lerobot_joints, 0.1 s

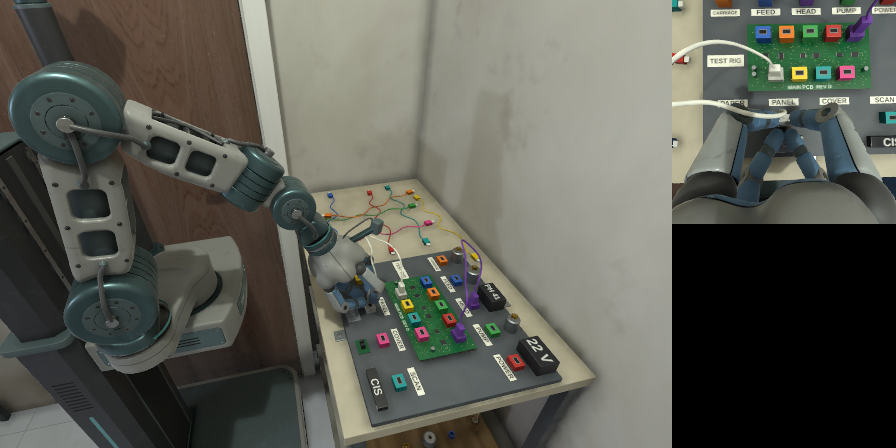R joints 100 -112 4 131 7 19 144, 426 -120 54, 45 -2 -89, -65 -69 -32, 14, tips 0 -20 156, 21 0 157, 0 13 154, -13 0 153. Torso joints 543. Base. Camera 295 -598 562, 14 82 -56, 98 -20 -5
{"j1.pos": 99.9, "j2.pos": -111.6, "j3.pos": 3.6, "j4.pos": 131.4, "j5.pos": 6.6, "j6.pos": 18.6, "j7.pos": 144.4, "grip.pos": 9, "thumb_x.pos": 0.0, "thumb_y.pos": -19.9, "thumb_z.pos": 156.1, "index_x.pos": 21.4, "index_y.pos": 0.0, "index_z.pos": 156.6, "middle_x.pos": 0.0, "middle_y.pos": 13.3, "middle_z.pos": 153.7, "ring_x.pos": -12.8, "ring_y.pos": 0.0, "ring_z.pos": 153.4, "t1.pos": 542.6, "forward.pos": 0.0, "left.pos": 0.0, "turn_left.pos": 0.0}

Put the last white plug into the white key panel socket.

{"j1.pos": 99.7, "j2.pos": -111.6, "j3.pos": 4.4, "j4.pos": 131.6, "j5.pos": 6.9, "j6.pos": 17.1, "j7.pos": 144.5, "grip.pos": 6, "thumb_x.pos": 0.0, "thumb_y.pos": -16.5, "thumb_z.pos": 154.7, "index_x.pos": 13.0, "index_y.pos": 1.0, "index_z.pos": 153.0, "middle_x.pos": 0.0, "middle_y.pos": 13.3, "middle_z.pos": 153.6, "ring_x.pos": -12.8, "ring_y.pos": 0.0, "ring_z.pos": 153.4, "t1.pos": 542.6, "forward.pos": 0.0, "left.pos": 0.0, "turn_left.pos": 0.0}
